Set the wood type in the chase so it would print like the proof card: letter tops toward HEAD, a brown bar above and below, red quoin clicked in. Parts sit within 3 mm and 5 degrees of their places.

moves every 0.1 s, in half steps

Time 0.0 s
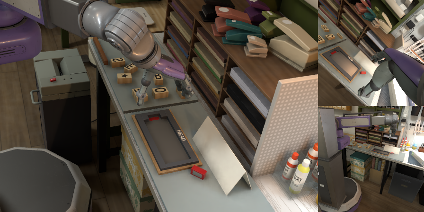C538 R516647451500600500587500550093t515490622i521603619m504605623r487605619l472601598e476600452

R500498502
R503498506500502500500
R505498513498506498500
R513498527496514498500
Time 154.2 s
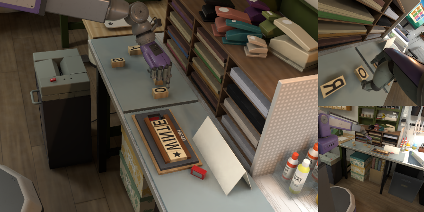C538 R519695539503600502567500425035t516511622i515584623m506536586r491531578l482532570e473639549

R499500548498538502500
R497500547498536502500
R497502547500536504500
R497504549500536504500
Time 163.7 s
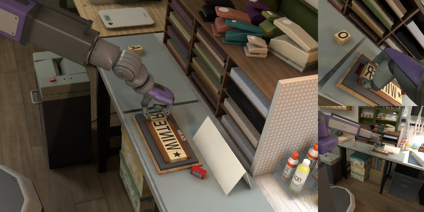C538 R518702500500600497594501534025t515516622i515578623m506533576r492529570l483531561e469644492

R498502500i500501500r500500499l500500499
Rt500499500i500501500r500500499l501500500
R498494500t500498500l500500501
R500484500i500503500m500501503r500500503l500500502
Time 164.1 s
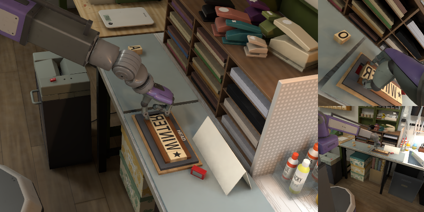C538 R517702500500600497594501534027t515514622i515580623m506533576r492529569l483531560e469644492

R502472496500502500500m500502505r500500504l500500505
R510468481500510500500t500499500m500503505r500500505l500499505
R522470459502520500500m500502505r500501503l499501507
R534480442502528500500r499501503
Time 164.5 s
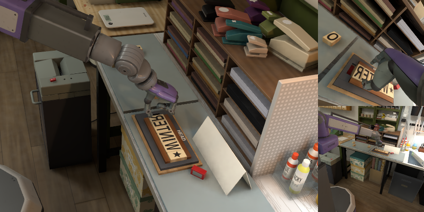C538 R520696495500600498596501527031t515513622i515582623m507536581r492529574l483530566e470639490

R541490431500534500500m500501503l500502504
R544494427500538498500m500501502r499501502
R542496425500538498500m500501502r500501502l500501502
R542498425500538500500m500500502l500501502
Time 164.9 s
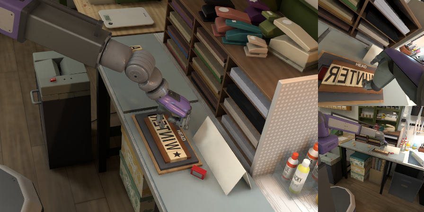C538 R530695478499600499600500496032t515513622i515582623m507537584r491531578l482532569e478638482

R542500425500536500500
R542500425500538498500
R542500427500538498500m500500502
R544502425500538498500
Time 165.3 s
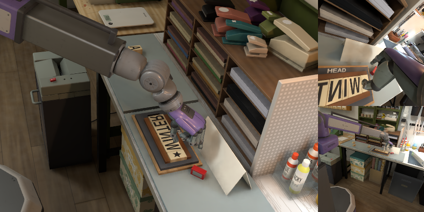C538 R540695461500600500595500469032t515513622i515582623m507536586r491531578l482532570e487639474

R542506427500536500500
R534510440500528500500
R525512455498520498500
R513510474498512498500
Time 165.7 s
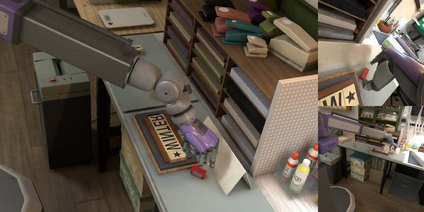C538 R547698449500600501587500451032t515513622i515582623m507536587r491531578l482532570e497641467

R503506492
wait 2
R500498500
hold
R498500500
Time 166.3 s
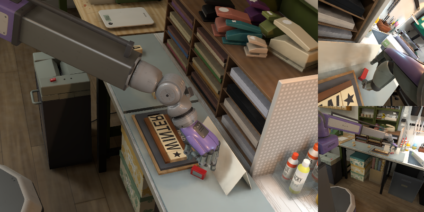C538 R547699449500600500587500450032t515513622i515582623m507536587r491531578l482532570e498642466

R500512502500502500500
R502524502
R502526502500502500500
R500524500
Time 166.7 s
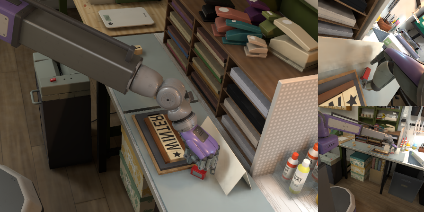C538 R548703449500600500586500449032t515513622i515582623m507536587r491531578l482532570e498646466

R498516500
R498508500
hold
hold
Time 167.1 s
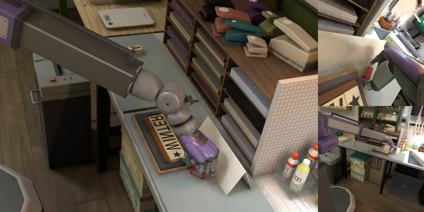C538 R548706449500600500586500449032t515513622i515582623m507536587r491531578l482532570e499649466

hold
Rt500503500i500499500
Rt500504500i500498500
Ri500498500
Rt500503500i500497500
Ri500497500
Ri500497500
Rt500501500i500497500
Rt500502500i500497500
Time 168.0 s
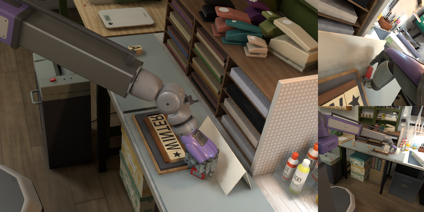C538 R548706449500600500586500449024t515518622i515577623m507536587r491531578l482532570e499649467

Ri500495500
Rt500502500i500493500
Rt500503500i500493500
Rt500504500
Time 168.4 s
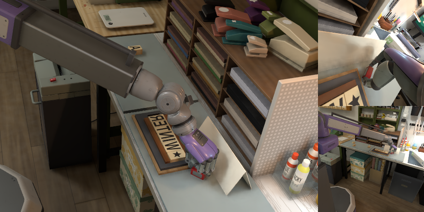C538 R548706449500600500586500449020t515519622i515571623m507536587r491531578l482532570e499649467

Rt500503499i500495499m500500499r500500499
Rt500506499i501492499m500498496r500499496l501499497
R498492500l502499496
R498480500t500508499m500498496r500499496
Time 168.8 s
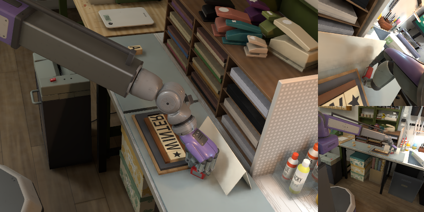C538 R548705449500600500586500449019t515519622i515570623m507535584r492530575l482531567e498648467

R495466507500496500500m500498496r500499496l501499496
R490452517498492500500t500507499m500498496r500499496
R480452534498484498500m500499496r500499496l501500497
R466470556498474496500t501507499m500499496r500499496l501500498
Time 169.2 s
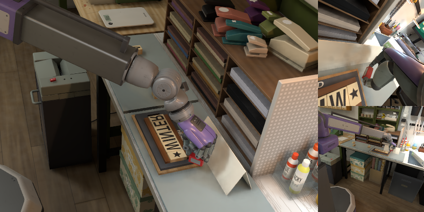C538 R545696454501600499590499457017t515519622i515570623m507533579r492529571l483531563e495641469

R459484571497468494500
R456492577497466494500
R456496575497466494500m500500498r500500497l501500499
R454500577498466496500
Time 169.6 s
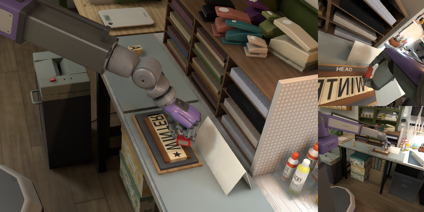C538 R535695471506600497598494482017t515519622i515570623m507533576r492529569l483531561e482640478

R454500577500466496500
R456498575499466494500
R456500575499466494500
R458500573499466494500
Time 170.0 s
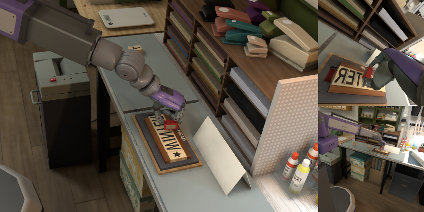C538 R526695487511599497599490507017t515519622i515570623m507533576r492529569l483531561e471641487

R456502575502466496500
R456502575502466496500
R461504567502470496500
R468506554502476496500
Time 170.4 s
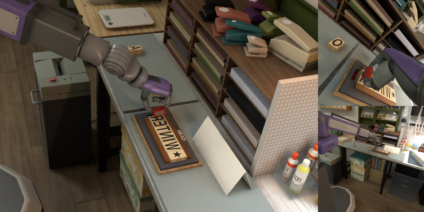C538 R517696503515599499594486530017t515519622i515570623m507533576r492529569l483531561e462642494

R478508537502486498500
R490506517
R497502506
hold
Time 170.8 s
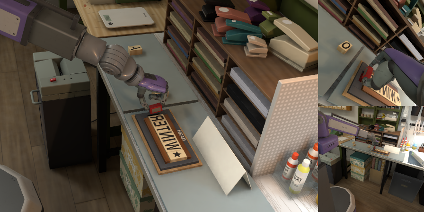C538 R515697506515599501593485534017t515519622i515570623m507533576r492529569l483531561e460643496

hold
hold
R498510498500498500500
R498520498498496500500
R500518498
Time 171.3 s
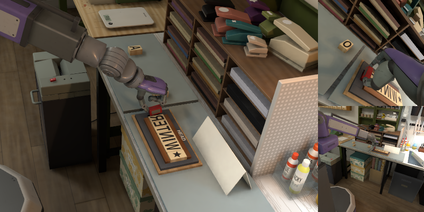C538 R515700506515599500593486535017t515519622i515570623m507533576r492529569l483531561e460645496

R500510496
R500508496
R500508498
R496504500
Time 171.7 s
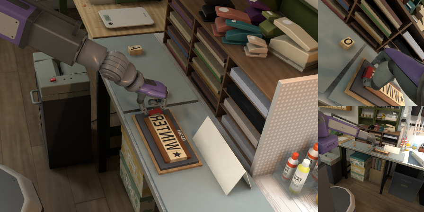C538 R515702506515599500593486535017t515519622i515570623m507533576r492529569l483531561e460647495

R494500499
R500502500499500510500
R506504501496500521500
R508506501498500520500
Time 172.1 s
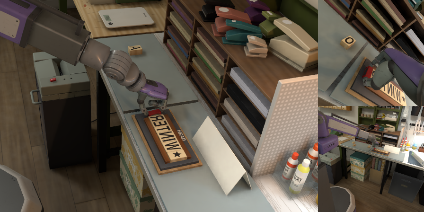C538 R515703506508600499593493535017t516519622i515570623m507533576r492529569l483531561e464646496

R504506502500500516500
R502504502
hold
R500498500500500500500
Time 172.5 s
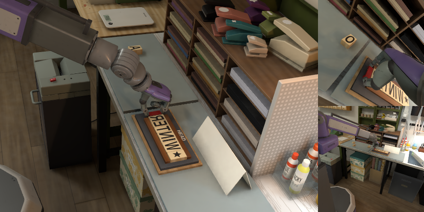C538 R516704506500600499593500535017t516519622i515570623m507533576r492529569l483531561e467646496

hold
Rt500505499i500494499
Rt500502500i500498500r500500499
R500500500t500499500i500501500r500499500l501500500
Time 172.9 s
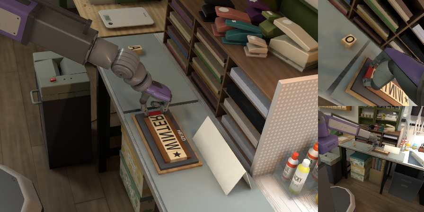C538 R516704506500600499593500535018t515519622i515570623m507533576r492529569l483531561e468646496

Rr499500500l499500500
R498500500i500501500r500501500l499500500
Rt500499500i500501500r500501500l500500501
R500496500t500497500i500503500l501500500
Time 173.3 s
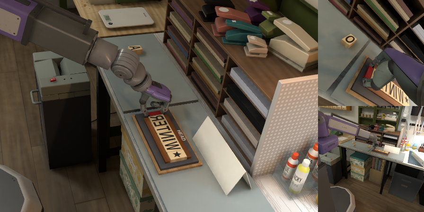C538 R516704506500600499593500535020t515517622i515572623m507533576r492529569l482530561e468646496

R500486500t500495500i500507500m500501503r500500502l501501502
R496476498t500497500i500507500r500501503l500501506
R485478492500502500500t500499500m500501503l500501505
R474488487t500502500m500501503r499501503l499501505
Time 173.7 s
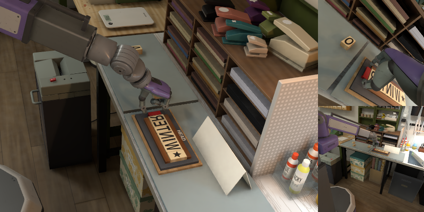C538 R515701505500600499594500535027t515514622i515579623m507534578r492530572l482531565e466643496

R466498484m500501503r499501503l500501504
R464502484m500501503r499501503l500501502
R475506491m500501503r500501503l500501502
R492510497m499501503r500500502l500501502
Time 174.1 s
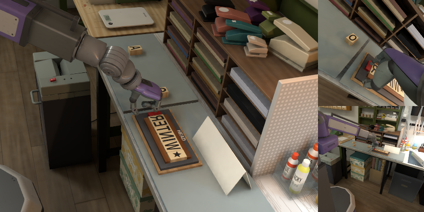C538 R508701502500600499594500535026t515516622i515579623m507535582r491531576l482532568e460643494

R500514498m499501503
R500516500m500501503r500500501
R498520500m500501503l500500501
R500528500
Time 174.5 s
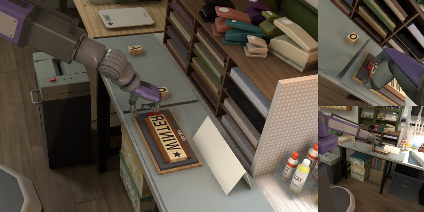C538 R508703502502600499594499535027t515516622i515580623m506536586r491531578l482533569e460645493

R500532500
R500532498l501500501
hold
R504528500
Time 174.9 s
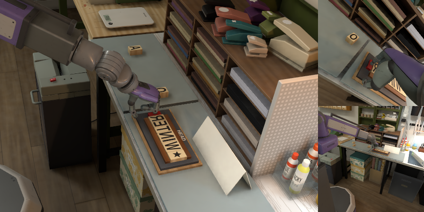C538 R508703502504600500594496534027t515516622i515580623m506536587r491532578l482532570e459646493

R504516500497500508500l500500501
R502502500
R502492498
R504486500i501499499
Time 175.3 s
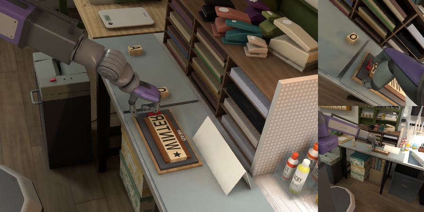C538 R508702502502600500594498535027t515516622i515579623m506536587r491532578l482532570e459644493

R517484508i500500499
R532490515i499500500
R534498514
R527504511
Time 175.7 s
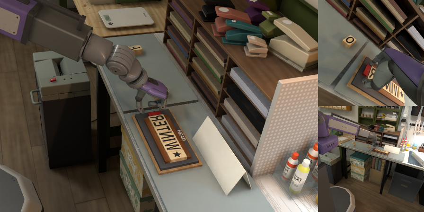C538 R514701505500600499594500535027t515516622i515579623m506536587r491532578l482532570e465643495

R515510506
R502518502
R498516500
R500510500
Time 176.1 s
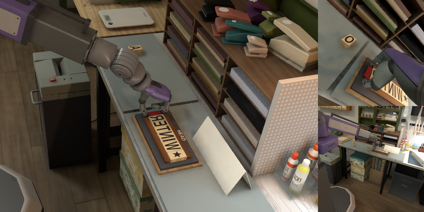C538 R516704505500600499594500535027t515516622i515579623m506536587r491532578l482532570e467645496

hold
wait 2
Rt500503500
Rt500504500i501499500
hold
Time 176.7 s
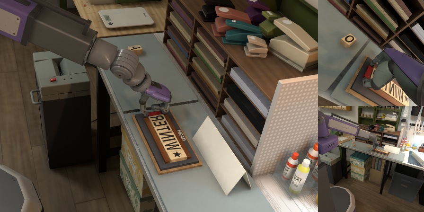C538 R516704506500600499594500535024t516518622i515578623m506536587r491532578l482532570e467646496

Ri500498500
Ri500497500
Rt500502500
Rt500499500i500497500
Ri500494500
Ri500493500
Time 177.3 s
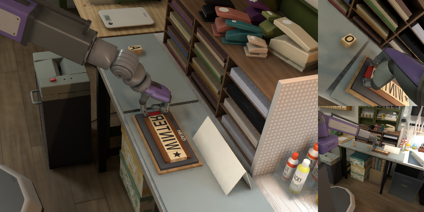C538 R516704506500600499594500535021t515518622i515572623m506536587r491532578l482532570e467646496

Ri500492500
Rt500503499i500495499
Rt500505499i500494499m500499498r500499497l501500498
Rm500498496r500499496l501499497
R498496498m500498496r500499496l501499497
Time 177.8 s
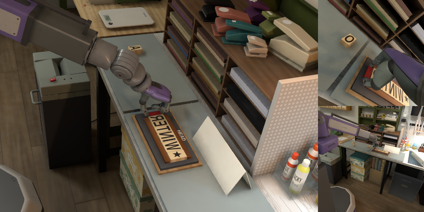C538 R516705506500600499594500535019t515519622i515570623m506536585r491531577l482532569e467646496

Rm500499496r500499496l501500497
R498494498m500499497r500499496l501500498
hold
hold
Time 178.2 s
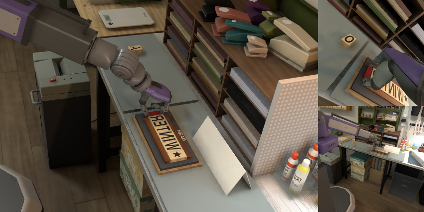C538 R516704505500600499594500535018t515519622i515571623m506534581r492530573l483531565e467646496

hold
Rt500501500i501497500r500500499
R498498500t500499500i501500500r500500501
R498500500i500501500r500500501
Rt500499500r499500500
Rt500499500i499501500r500500499
R498496500t500498500
R500484500t500495500i500505500m500500501l500500501
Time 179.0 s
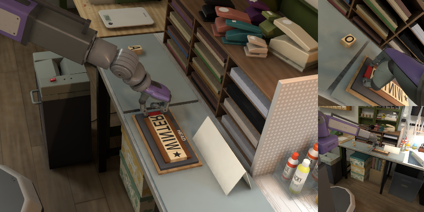C538 R516704506500600499594500535021t515518622i515573623m506534581r492530574l483531565e467645496

R500470500t500492500i500510500m500501503r500501502l500501502
R498448500t500494500r500501503
R498430498t500498500m500501503l500500504
R500422498502500500500m500501503r500501502l500500504
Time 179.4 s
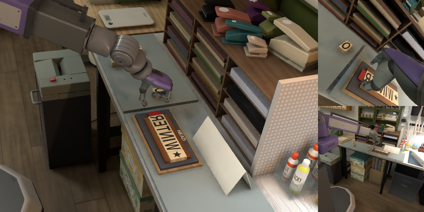C538 R516691505501600499594500535032t515512622i515583623m506535584r492531577l482532568e466637496

R500426500m500501503l500501502
R498448500l500501502
R498468500
R500486500r499500500
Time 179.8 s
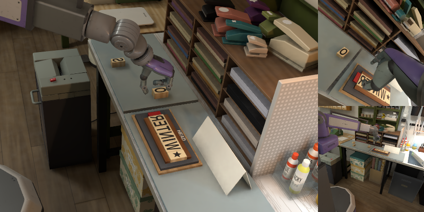C538 R516681505501600500594499535032t515512622i515583623m506536587r492532578l482532570e466627496

hold
hold
hold
hold
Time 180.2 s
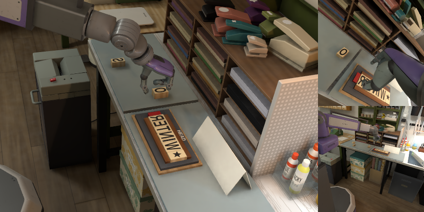C538 R516681506501600500594500535032t515512622i515583623m506536587r491532578l482532570e466627496

hold
hold
hold
hold
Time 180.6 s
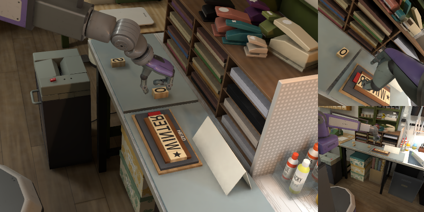C538 R516681506501600500594500535032t515512622i515583623m506536587r491532578l482532570e466627496

done
